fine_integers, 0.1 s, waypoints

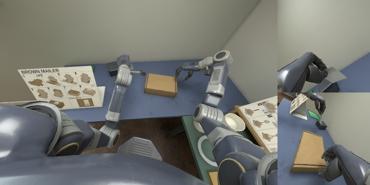R 601 -191 927, -4 13 -99, 40 91 10, 36, tips 15 21 124, 21 72 125, 4 72 125, -12 73 122, -27 75 109. L 589 195 991, 59 19 -78, -75 -23 -62, 0, tips 15 -41 123, 20 -51 125, 4 -55 124, -12 -49 121, -27 -51 109. Base. Head 12 57. Camera 102 13 1426, 53 11 -84, 20 -98 0
60075,-19128,92655,-6248,-30081,-1844,3609,1497,2129,12416,2088,7242,12538,380,7235,12541,-1200,7285,12198,-2742,7504,10931,58869,19515,99129,-20472,15175,-5210,0,1477,-4089,12324,2026,-5123,12502,391,-5514,12450,-1244,-4867,12118,-2718,-5108,10873,0,0,0,2023,9998

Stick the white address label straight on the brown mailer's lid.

60030,-19219,92685,-6244,-30083,-1826,3566,1505,2117,12415,2085,7249,12535,377,7190,12544,-1203,7276,12200,-2743,7526,10932,58454,12810,100128,-19822,16904,-5588,0,1609,-4701,12093,1990,-4452,12227,413,-5404,12368,-1244,-4856,12116,-2709,-5104,10873,-12,5,-3,2165,9976
